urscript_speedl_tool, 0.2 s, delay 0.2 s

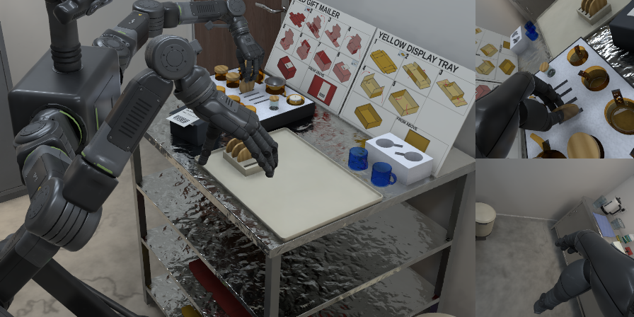R 0 621 977, 0 100 -1, 99 0 -13, 96, tips 15 -12 123, 21 106 124, 4 106 125, -13 107 122, -28 104 102. L 33 940 1993, 1 100 -2, -57 2 82, 3, tips 15 -38 125, 24 -56 126, 7 -56 126, -10 -42 57, -21 -41 53. Base. Camera 1036, 0 53 85, 100 0 0

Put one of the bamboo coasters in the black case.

speedl(in_tool([0.000, 0.000, 0.000, 0.00, 0.00, 0.00]), a=5) # right
rq_move(0) # right
set_thumb([0.000, 0.000, 0.000]) # right
set_index([0.000, 0.000, 0.000]) # right
set_middle([0.000, 0.000, 0.000]) # right
set_ring([0.000, 0.000, 0.000]) # right
set_little([0.000, 0.000, 0.000]) # right
speedl(in_tool([0.000, 0.001, 0.052, 0.00, 0.00, 0.00]), a=5) # left
rq_move(255) # left
set_thumb([0.000, 0.000, 0.000]) # left
set_index([0.000, 0.000, 0.000]) # left
set_middle([0.000, 0.000, 0.000]) # left
set_ring([0.000, 0.000, 0.000]) # left
set_little([0.000, 0.000, 0.000]) # left
set_base([0.000, 0.000, 0.00])
